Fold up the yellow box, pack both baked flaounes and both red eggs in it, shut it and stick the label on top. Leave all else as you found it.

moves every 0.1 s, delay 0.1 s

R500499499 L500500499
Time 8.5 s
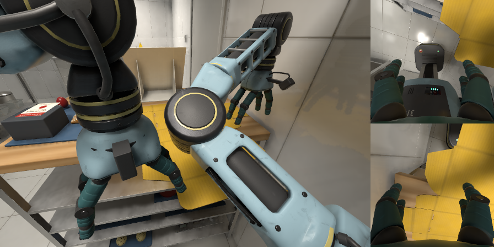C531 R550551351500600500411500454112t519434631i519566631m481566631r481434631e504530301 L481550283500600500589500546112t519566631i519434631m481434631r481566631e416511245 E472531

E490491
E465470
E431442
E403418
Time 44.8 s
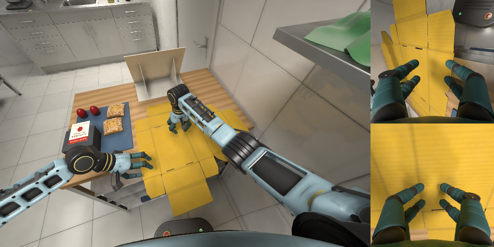C552 R493646356500600501405500470029t519478631i519522631m481522631r481478631e540591295 L455640304560578519426563476050t519533631i519467631m481467631r481533631e379581233 E494552

R501512498 L502531501
R501508499 L513527503
R501506499 L521516506
Ri500501501r500499501 L525507508
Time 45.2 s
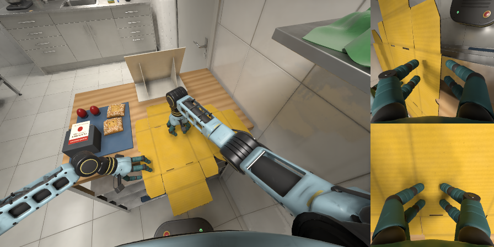C552 R492648356500600500405500469029t519477631i519522630m481522631r481477631e539590295 L457650305559578519426562476050t519533631i519467631m481467631r481533631e383588235 E494552

Rt499499501m500501501 L520501507
hold
Rm500502501
Ri500502501
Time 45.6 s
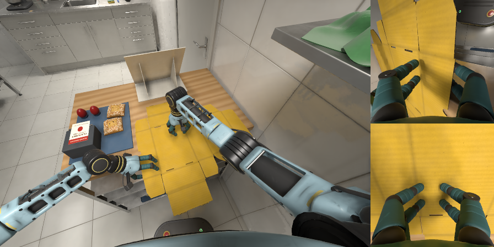C552 R492648356500600500405500469029t519477631i519522631m481522631r481477631e539590295 L462650307559579519425562476050t519533631i519467631m481467631r481534631e385591237 E494552

hold
Ri500503501m500503501
Lr500499500
L501497500
Rm500504501 L501487500
Ri500504501 L501476500500500501500t500500501
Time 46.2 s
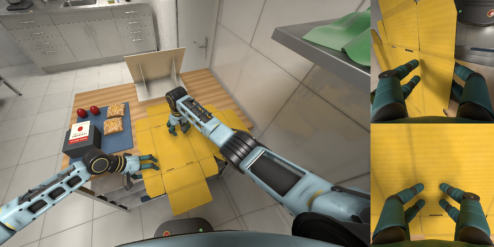C552 R492648356500600500405500469029t519477631i519522631m481522631r481477631e539590295 L462649307559578519425562476050t519533631i519467631m481467631r481534631e385591237 E494552

L504468501499500502500r500498501
L509465502499500504500
Ri500505502m500505502 L516467505497500508500
Rm500506502 L523470507496500512500t500498500
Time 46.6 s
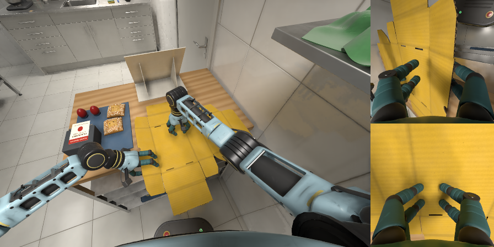C552 R492647356499600500405499469029t518476631i519521630m481521630r481476631e539590296 L464638308556581518423559475052t519535632i519467631m481467631r481535632e385589240 E494552

Ri500506502 L529475510495500515500t500497499r500496499
Rm500507502 L533481511495500516500r500495499
Rt501501500i500507503 L536487513495500516500i500504500m500504500
Ri500508503m500508503 L537494513495500515500t500493499i500510499m500510499r500488498
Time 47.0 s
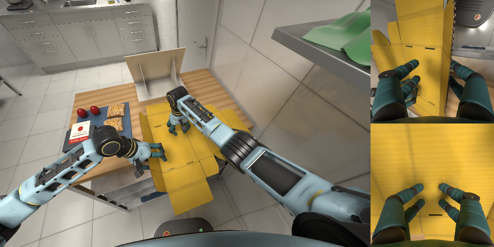C552 R492647356499600500405499468028t518476631i519521630m481521630r481476632e539590296 L474632311541590513414543472052t519535631i519467631m481467631r481537632e395596255 E494552

L537500514495500515500t500489498i500515497m500515497r500483497
Ri500509503m500508503 L537506513495500515500t500490498i500512497m500512497r500484497
Rm500508502 L535512512496500515500t500492499i500507499m500507499r500487498
L532516510496501514500t500496500i500501500m500501500r500492499
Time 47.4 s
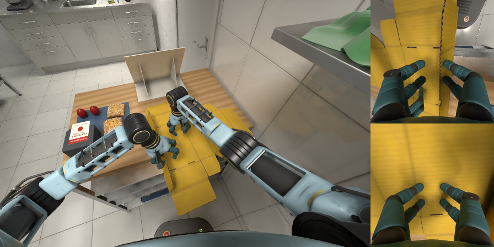C552 R492648356500600500405500468030t519477631i519523632m481523632r481477631e539590295 L485633315524597508408525469030t519527630i519481629m481481629r481529631e410599270 E494552

Rt500501499r500500499 L524515507497501511500t500499500i500497501m500497501r500495499
Rm500507501 L516512504498500507500t500501501i500496502m500496502r500497500
Ri500507501 L506505501t500502501i500496502m500496502r500498500
Ri500508501 L498500498501500498500i500496501m500496501r500497500
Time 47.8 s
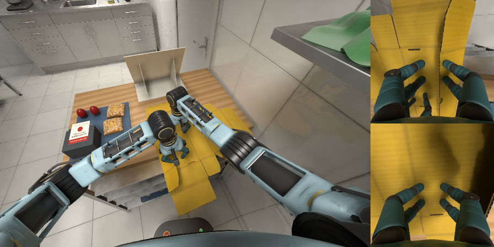C552 R492648356499600500405499468029t519478630i519522631m481523631r481477631e539590295 L491637317513599505406514469034t519528631i519478630m481478630r481530631e419598276 E494552

L483491494503501490500r500497500
Rt500499501r500500501 L468482489505501483500
L454483485507500479500t500501500i500498500m500498500r500498500
Rr500499501 L449488483507500479500
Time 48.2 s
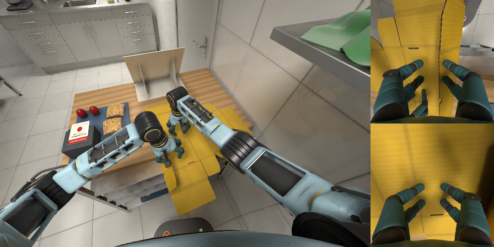C552 R492648356499600500405499468029t519478630i519524631m481524631r481478630e538590295 L484633314525596509408527470036t519528631i519475631m481475631r481529631e411598271 E494552

Rm500505501 L456482485505500484500t500504500i500493500m500493500r500504500
L469471489t500505500i500492500m500492500r500506500
Rt500498500 L483474494r500505500
Ri500506501 L493485498r500502500
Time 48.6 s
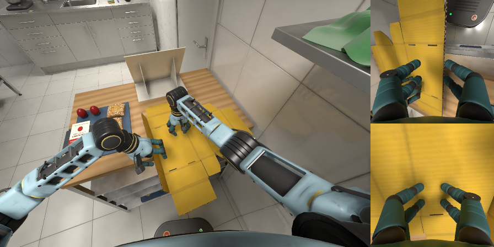C552 R492648356500600500405500469031t519477631i519524631m481524631r481477631e539590295 L471624310542590514415544472048t519532631i519468631m481468631r481533631e391593254 E494552

Rm500504501
Rt500499501
hold
Ri500505502m500503501
Rt499499501
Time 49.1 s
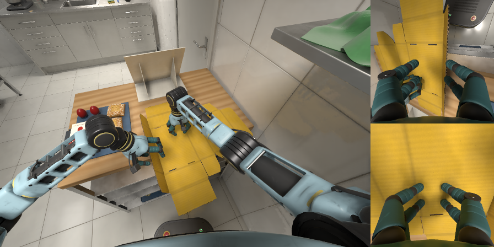C552 R492648356500600500405500469032t519477631i519525631m481524631r481477631e539590295 L470623310542590514415544472050t519533631i519467631m481467631r481533631e391592254 E494552

Ri500504501
Ri500504501 L501501500
Rm500502501
Ri500503501
Rt499500500r500501500
L500500501
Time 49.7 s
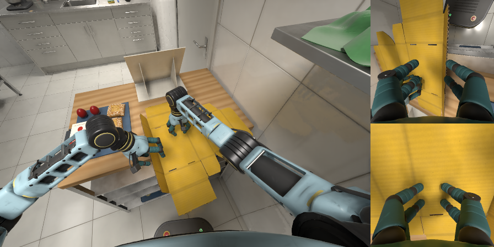C552 R492648356500600500405500469032t518476631i519524631m481524631r481476631e538590295 L470623310542590514415544472050t519533631i519467631m481467631r481533631e391592254 E494552

Rt500501500i500503501m500501501
hold
Ri500502501 L499502489500499501500t500502500i500498500m500498500r500502500
Rm500501500 L497506469498498504500
L496509450495497508500e491499479
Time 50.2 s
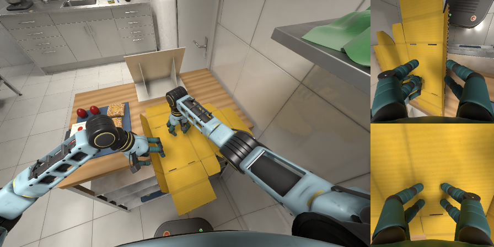C552 R492648356500600500405500469032t518476631i519524631m481524632r481477631e539590295 L470623309541590514415544472051t519533631i519467631m481467631r481533631e391592254 E494552

L495511440491498510500
L493512440488499509500
Rt500502500i500501500m500500501 L492514450488501507500
L494510468
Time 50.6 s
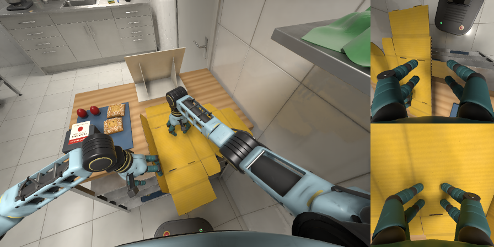C552 R492648356500600500405500469032t518476631i519524631m481524631r481477631e538590295 L467627289531595506411532466054t519535631i519465631m481465631r481535631e386591245 E494552

Rm500500501 L497506485
Rm500499500r500502500
Rr500501500 L500501499499500500500
Ri500500501
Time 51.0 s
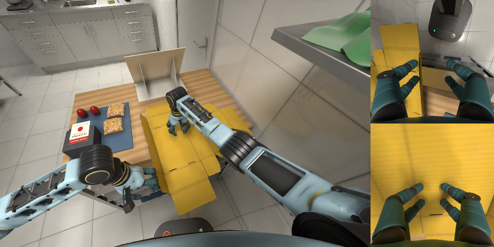C552 R492648356500600500405500468032t518476631i519524631m481524631r481478631e538590296 L466630283529596501410528465054t519535631i519465631m481465631r481535631e386590244 E494552

R501507499500501500500r500499500
Rt500503499
Ri500499500
L500500499499500500500
Rt501500500i500501500 L499502495494499496500
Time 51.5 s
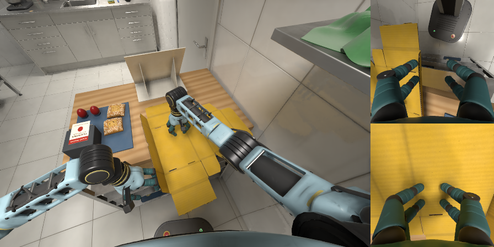C552 R492648356500600500405500469028t518479631i519523631m481523631r481476631e539590295 L466630283529596501411528465054t519535631i519465631m481465631r481535631e386590244 E494552

Rt500498500 L497506490489497491500
L497511488489496488500
Rr500501500 L498515489493496487500
Rt500499501m500501500 L503523493502496487500
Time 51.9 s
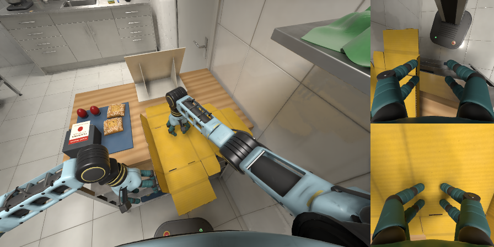C552 R492648356500600500405500469029t519477630i519523631m481523631r481476631e539590295 L465632280539592492415533459054t519535631i519465631m481465631r481535631e382586238 E494552

Ri500501501 L509528497510496488500
Rt500499501 L515524502513497493500
Rr500501501 L521515506512499499500
L525503511510500505500
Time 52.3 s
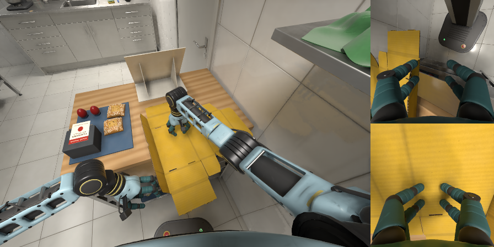C552 R492648356500600500405500469029t518477631i519523631m481523631r481476631e539590296 L468640279550587502421546460054t519535631i519465631m481465631r481535631e382586232 E494552

Rm500501501 L527495516508500508500
L525491521508500510500
Rt500498501 L521490526508500511500
L515490530506500510500m500498501
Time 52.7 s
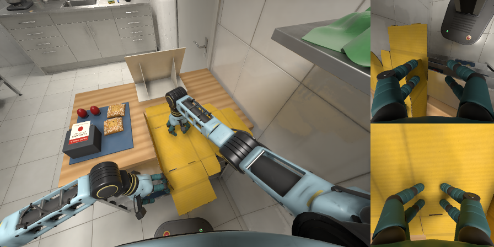C552 R492648356500600500405500469029t518478631i519523631m481523631r481477631e539590296 L476640284543590509417544464054t519535631i519465631m481467631r481535631e388595237 E494552

Rr500501500 L509491533502500509500
Ri500502501 L502493534499500508500m500496501
L496495532498500507500
L495496522m500495500
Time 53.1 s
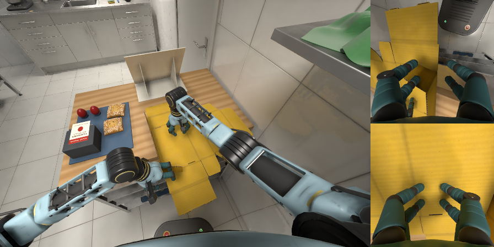C552 R492648356500600500405500469029t518478631i519523631m481523631r481477631e538590296 L479637295532594512413534466054t519535631i519465631m481467631r481535631e399602250 E494552

Rr500502500 L497498512499500502500
Rt500497501
hold
Rm500501500
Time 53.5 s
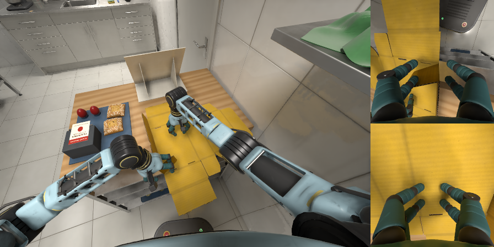C552 R492648356500600500405500469029t518478631i519523631m481523631r481477631e538590295 L477636300530595511412532466054t519535631i519465631m481463631r481535631e400601253 E494552

hold
L499500502t500495500i500505500m500504500r500495500
L497500506500500501500m500505500
Rt500496501 L495500510t500495500r500495500
L494501512t500495500i500505500m500505500r500495500
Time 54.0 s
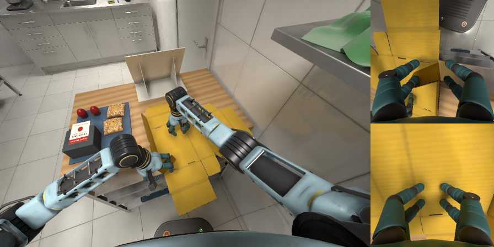C552 R492648356500600500405500469029t518478631i519523631m481523631r481477631e538590296 L476636301529595511411531466045t519530631i519469631m481466631r481531631e399601253 E494552

L494501511499500501500t500495500i500505500m500501500r500495500
L494501509t500495500m500499500r500495500
L495501507t500495500i500504500r500495500
L495501506t500495500i500504500r500495500
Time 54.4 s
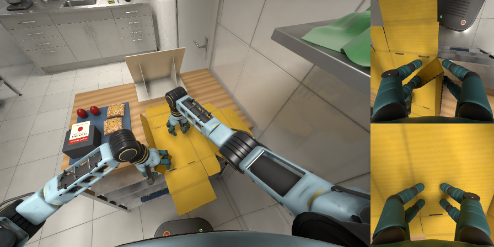C552 R492648356500600500405500469029t518478631i519523631m481523631r481477631e538590295 L474636304528595511411530466035t519524631i519474631m481467631r481525631e399600254 E494552

L495501506t500495500i500504500r500495500
Rt501495501 L495501506t500501500i500504500r500495500
Rt501495501 L496501505t500501500i500504500r500495500
Rt501495501 L498501504i500504500r500495500
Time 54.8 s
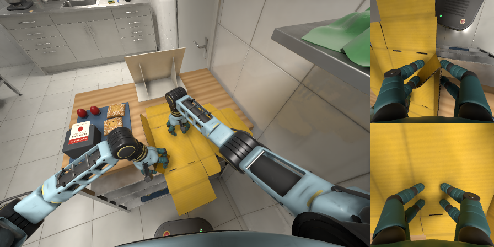C552 R492648356500600500405500469030t519477631i519523631m481523631r481477631e538590295 L472637306528595510411530465029t519522631i519478631m481466631r481521631e399600254 E494552

Rt500496500 L498501502i500504500r500495500
Rt500496500 L499501502501499500500i500504500r500501500
L498501502i500504501r500501500
L499501502501500499500i500504501
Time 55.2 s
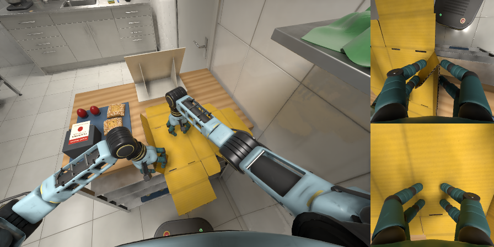C552 R492648356500600500405500469033t519474631i519523631m481523631r481477631e538590295 L471637307528595511411530465024t519523631i519483631m481466631r481519631e398599254 E494552

Rt500502499i500496499m500496499r500505499 L498501502t500497499i500502499m500505499r500494498
Rt500506499i500491498m500491498r500509498 L498501501t500494498i500506497m500510499r500489497
Rt500509498i500486496m500486496r500514496 L498501501t500491497i500510495m500515497r500485495
R502506499t500508498i500486496
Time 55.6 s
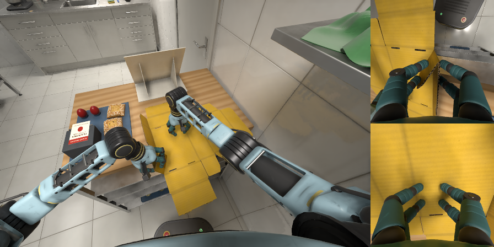C552 R492648356500600500405500469025t519479630i519520630m481516629r481481630e539590295 L471637307529595512412531466013t519517629i519489629m481472630r481514630e397599253 E494552

Rt500498501i500503501m500507501r500495501 Lt500494499i500508497m500511498r500488496
Rt500494502i500510503m500511503r500488503 Lt500496500i500507498r500489497
Rt500492503i500514504r500485504 L501499500500500500500t500497500i500507498r500490497
Rt499492503i500512503m500509503r500487503 Lt500498500
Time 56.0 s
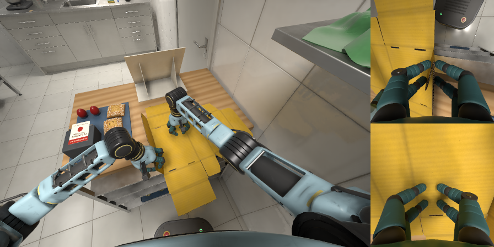C552 R492648356500600500405500469022t519480630i519519630m481519630r481481630e539590295 L470637307529595512412531465004t519511628i519491628m481483629r481509630e397599253 E494552

Rt499493503i500511503m500508502r500489503
Rt499493502i500510502m500507502
Ri500509502m500507502r500492502
Rm500505501
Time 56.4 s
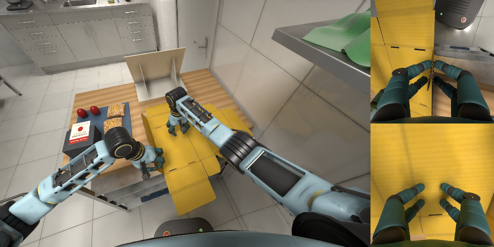C552 R492648356500600500405500469031t518477631i519524631m481523631r481476631e539590295 L470637308529595511412531465003t519511628i519492629m481483628r481509630e397599253 E494552

Rt500494501 L502499500
Ri500506501r500494501 L503499500
Ri500505501
Rt501496501
Rt501497501m500503501r500495501
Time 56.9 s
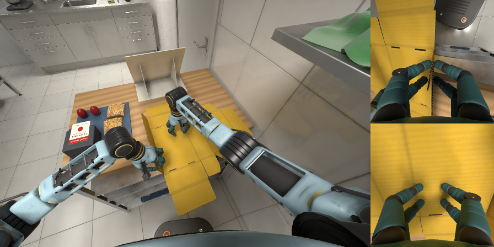C552 R492648356500600500405500469033t518475631i519525631m481524631r481475631e539590295 L471637308529595512412531465003t519511628i519492629m481483628r481509630e398599253 E494552

Ri500504501
Rm500502500r500496501
Rt500498501i500503501
Rr500497501 Le509511493
Ri500502501 Le518521487
Rt500499500m500500501 Le527528482
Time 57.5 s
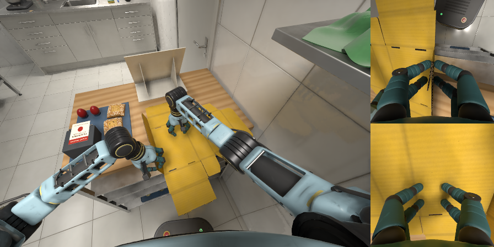C552 R492648356500600500405500469033t518475632i519525631m481525631r481475632e539590295 L471637307530595511412532465003t519510628i519492629m481483628r481509630e400602251 E494552

Rr500498500 Lr500492496e530527481
Ri500501501m500499500 Le524519486
hold
Rt501500501m500498500r500499501
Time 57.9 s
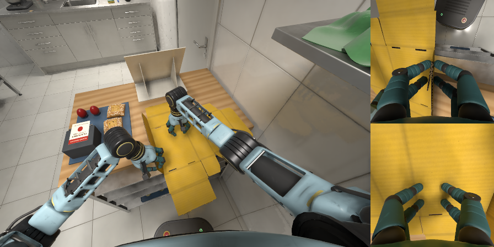C552 R492648356500600500405500469033t518475631i519525632m481525631r481475631e539590295 L471637307530595511412532465003t519510628i519492629m481483628r481509629e408609246 E494552

Ri500500501
Rt501501500
Ri500499500m500498500r500499500
Rt500501500r500500499
Rr500501500 Lt500503501i500502499m500498501r500496498
Ri500498500m500499499r500501500 Lt500514502i500489502m500490502r500510501
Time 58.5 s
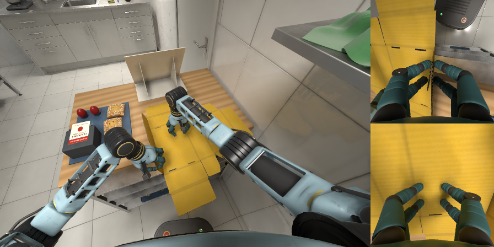C552 R492648356500600500405500469033t519476631i519525632m481524631r481475631e539590295 L471637307529595511412531465003t519511629i519491629m481483629r481509629e408609246 E494552

Rm500498499r500501500 Lt500524503i500475503m500481503r500525502
Rt500501500r500501500 Lt500524502i500472502m500481502r500528502
Ri500497500m500499500r500501500 Lm500484500
Rm500501501 Lm500493500
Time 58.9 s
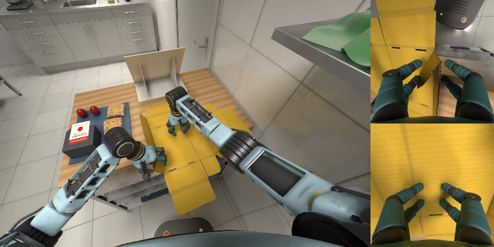C552 R492648356500600500405500469033t519476631i519525631m481522631r481476631e538590295 L471637307529595511412531465054t519536632i519466632m481464631r481534632e408609246 E494552

Rt499501500i500496500r500502500
Rt499502500
Ri500495500 Lm500501500
hold
Ri500494499 L499495499
Rm500501500 L497488498
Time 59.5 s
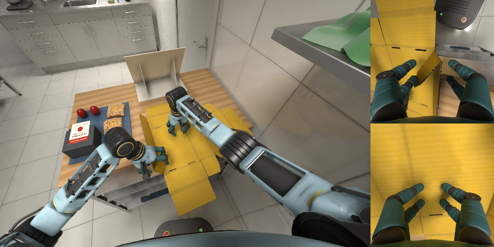C552 R492648356500600500405500469032t518477631i519525632m481523631r481476631e538590295 L471637307529595511412531465060t519538631i519462631m481461631r481538632e408609246 E494552

Rr500502500 L494478497
Ri500495499 L491470497
Ri500499500 L494473486502500494500e481490493
Ri500502501 L500482471505500486500e471489464
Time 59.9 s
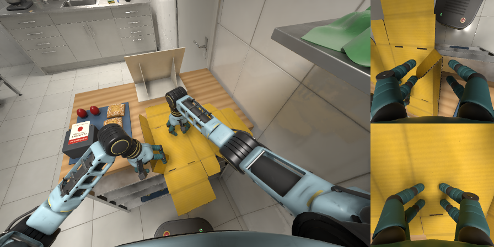C552 R492648356500600500405500469026t518478631i519520631m481524631r481477631e538590295 L468629306529595512412532465060t519538631i519462631m481462631r481538632e405607247 E494552

Ri500503501m500499500r500501500 L507494455506502474500
Rt500499500i500503500 L512502445504506464500
Ri500504500 L515514446507505462500e481471397
Ri500505501 L515527452514498466500e498465394
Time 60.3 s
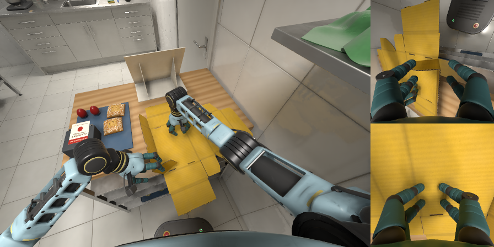C552 R492648356500600500405500469026t518478631i519520631m481524631r481477631e539590295 L470627294552584516422554470061t519538631i519462631m481462631r481538632e396603229 E494552

Rm500499500r500501500 L515538458518494469500e509465407
Ri500504501 L514543461517493470500e515472432
L517543468513495476500e519489459
Rt501499500i500504501 L525539478e523506480
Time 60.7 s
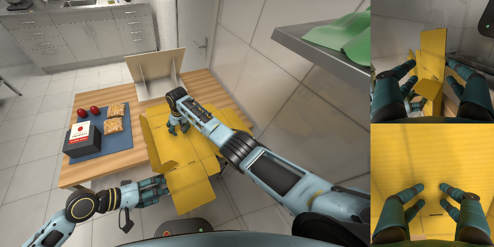C552 R492648356500600500405500469028t518477631i519522631m481523631r481477631e538590296 L477636279580553527451585481061t519538631i519462631m481462631r481538632e397593198 E494552

Ri500505501 L532528489
L535513500
Rt500499501m500499501 L533503507
L531498511
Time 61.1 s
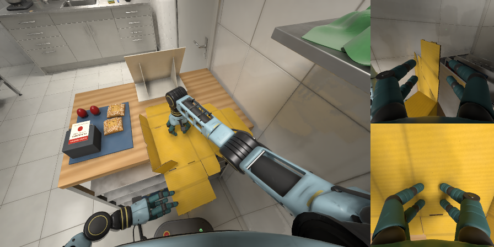C552 R492648356500600500405500469028t519477631i519522630m481524631r481477631e539590296 L488646274585541533462591485061t519538631i519462631m481462631r481538632e406598195 E494552

Ri500505502 L524498510
hold
Ri500504501
Ri500504501r500499500
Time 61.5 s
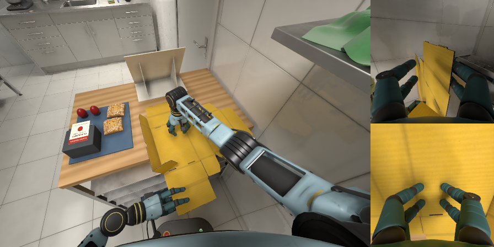C552 R492648356500600500405500469030t519477631i519523631m481523631r481478631e538590296 L495646277585541533462591485061t519538631i519462631m481462631r481538632e410602197 E494552

hold
Rt499499501
hold
Rm500499500
hold
Ri500503501 L500501500
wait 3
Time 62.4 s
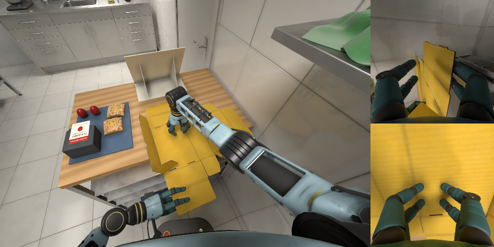C552 R492648356500600500405500469031t519477631i519524631m481523631r481477631e538590296 L495646277585541533462591485061t519538631i519462631m481462631r481538632e410602197 E494552

L500488501497498499500
L500476503494497498500
Rt499499500i500502501 L499468507490495496500
L498467511487494495500
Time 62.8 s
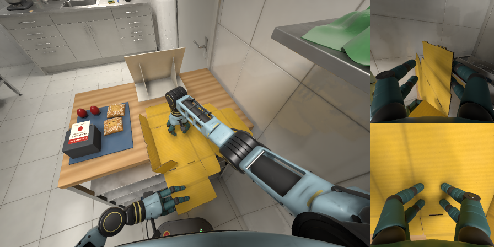C552 R492648356500600500405500469031t519477631i519524631m481523631r481477631e538590296 L494640278585541533464591479061t519538631i519462631m481462631r481539632e409601196 E494552

L496468515485492493500r500499499e508505500
L495470518484492493500r500497499e510507503
L494473520483491493500e511510507
Rm500501500 L493475522482491493500e510512512
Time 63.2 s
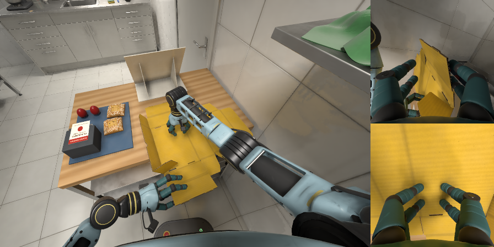C552 R492648356500600500405500469031t518477631i519523631m481523631r481477631e538590296 L493630283585541533474587459061t519538631i519462631m481462631r481540631e412603197 E494552

Rt500500501 L492478524481491492500r500496500
L491479525481491492500r500496500
L490482527481490492500r500495500
Rt500499500 L489485528481490492500
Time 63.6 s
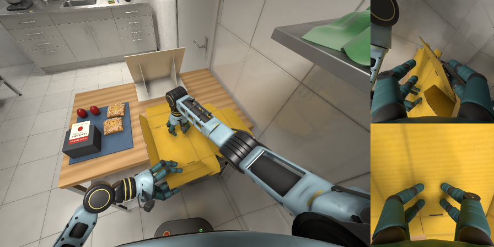C552 R492648356500600500405500469030t518477631i519524631m481523631r481477631e538590296 L489622291585541533487577437061t519538631i519462631m481462631r481540631e415608203 E494552

L489488529481490492500r500495500
Rt501499500i500501500 L488490530481491493500r500495500
L488493531481491493500
L487495532481491493500r500495500e508511529
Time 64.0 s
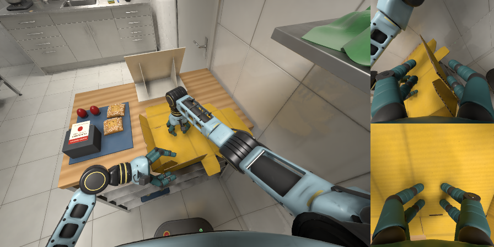C552 R492648356500600500405500469031t519477631i519524631m481523631r481477631e538590296 L485619301585541533502561421061t519538631i519462631m481462631r481538631e417613212 E494552

L487499529482491493500
Ri500501501 L489501526485492494500
L493502517490494496500
L497500508496497498500
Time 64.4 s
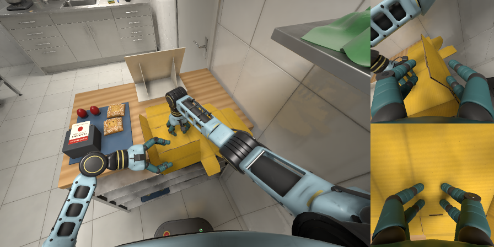C552 R492648356500600500405500469031t519477631i519524631m481523631r481477631e538590295 L481619310585541533513544411061t519538631i519462631m481462631r481537631e419615220 E494552

Ri500500501r500500501 L502500496503501501500
Rm500501501 L506500487509504504500
L511501478514506506500
L513501473517508507500r500499500
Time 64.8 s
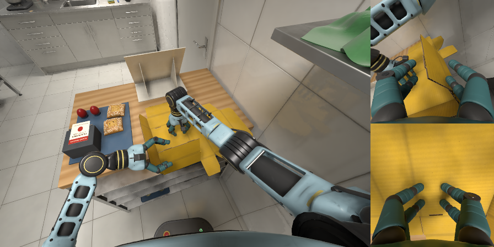C552 R492648356500600500405500469031t519477631i519524631m481523631r481477631e538590295 L483619307585541534510551414061t519538631i519462631m481462631r481535631e418614217 E494552

L515502470518509508500
L514504470519510508500r500501500
L514508470519510508500
Rt500500501i500500501 L513511471519510507500r500502500e496488472
